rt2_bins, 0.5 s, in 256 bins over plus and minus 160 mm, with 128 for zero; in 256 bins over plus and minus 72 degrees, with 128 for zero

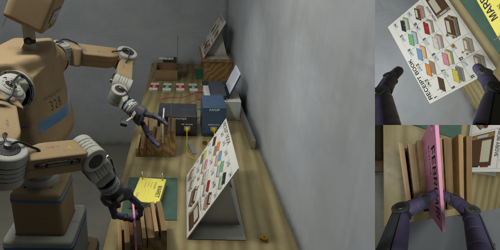R 376 -312 126, 36 31 -88, 92 3 39, 0, tips 0 -7 144, 0 9 146. L 442 74 234, 74 -46 -49, -26 48 -84, 119, tips 0 68 146, 0 -67 146. Base. Camera 510 -1379 859, 2 93 -37, 100 -1 2

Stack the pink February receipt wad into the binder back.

0 129 128 141 125 154 135 254 128 128 128 128 128 128 128 128 128 128 128 128 15 128 128 128 128 128 128 128 128 128
